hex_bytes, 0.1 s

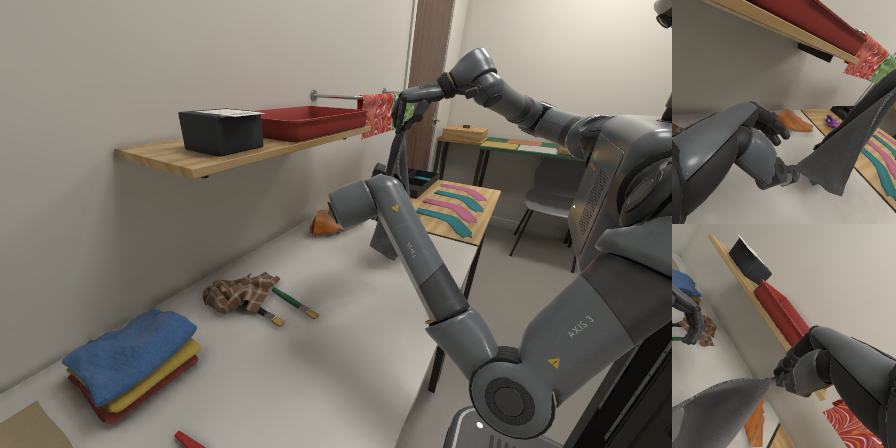R 181 118 855, -31 93 21, -94 -33 9, 0, tips 14 42 123, 24 52 125, 6 47 122, -13 47 121. L 73 299 687, 57 57 59, 72 -1 -69, 42, tips 17 -17 123, 26 -76 125, 6 -77 124, -15 -76 121. Base. Camera 1317, 1 43 90, 100 -2 0

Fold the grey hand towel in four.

800800800800800800FFF8008008008008008008008008008008008008008008008008008008EA800800800800800800800800800800800800800800800
